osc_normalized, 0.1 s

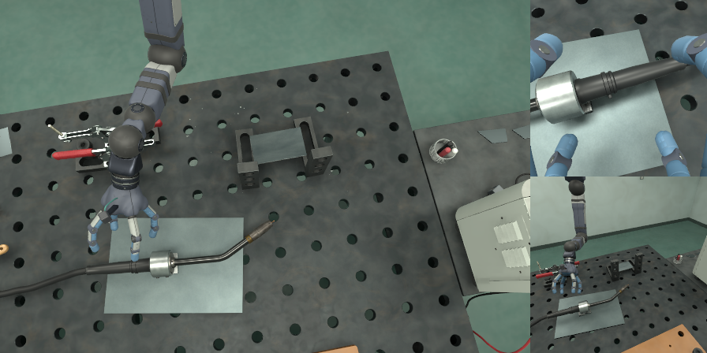R 521 -231 141, 71 -31 -64, -70 -47 -54, 117, tips 0 -68 147, 65 0 147, 0 65 147, -70 -1 146. Base. Camera 696 78 1108, -26 5 -96, 20 98 0

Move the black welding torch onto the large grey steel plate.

[-0.003, 0.001, 0.010, 0.000, 0.000, 0.000, -0.83, 0.000, -0.022, 0.000, 0.023, 0.000, 0.001, 0.000, 0.023, 0.000, -0.022, -0.002, 0.001, 0.000, 0.000, 0.000]
